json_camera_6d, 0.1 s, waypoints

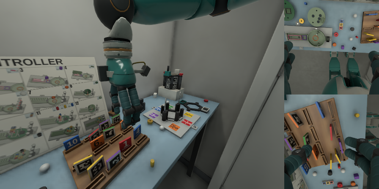R -52 58 258, 0 94 35, 59 28 -75, 57, tips 0 -43 146, 12 31 147, -12 31 147. L -312 -46 25, 0 93 36, 74 -24 63, 126, tips 0 75 145, 12 -74 147, -12 -74 147. Base. Head -42 21. Camera 287, 0 -93 -36
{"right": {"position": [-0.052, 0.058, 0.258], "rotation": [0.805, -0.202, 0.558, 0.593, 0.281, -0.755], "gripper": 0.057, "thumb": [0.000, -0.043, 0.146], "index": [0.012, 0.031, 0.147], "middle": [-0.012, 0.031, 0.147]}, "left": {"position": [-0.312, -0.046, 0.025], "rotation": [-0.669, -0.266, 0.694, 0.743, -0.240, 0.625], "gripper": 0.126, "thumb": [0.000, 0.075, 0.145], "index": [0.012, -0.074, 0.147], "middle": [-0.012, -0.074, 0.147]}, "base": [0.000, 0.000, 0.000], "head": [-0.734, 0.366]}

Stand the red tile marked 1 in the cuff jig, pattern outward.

{"right": {"position": [-0.053, 0.100, 0.275], "rotation": [0.795, -0.208, 0.570, 0.606, 0.280, -0.744], "gripper": 0.031, "thumb": [0.000, -0.029, 0.146], "index": [0.012, 0.019, 0.147], "middle": [-0.012, 0.019, 0.147]}, "left": {"position": [-0.312, -0.046, 0.025], "rotation": [-0.670, -0.266, 0.693, 0.743, -0.239, 0.625], "gripper": 0.126, "thumb": [0.000, 0.075, 0.145], "index": [0.012, -0.074, 0.147], "middle": [-0.012, -0.074, 0.147]}, "base": [0.000, 0.000, 0.000], "head": [-0.727, 0.364]}
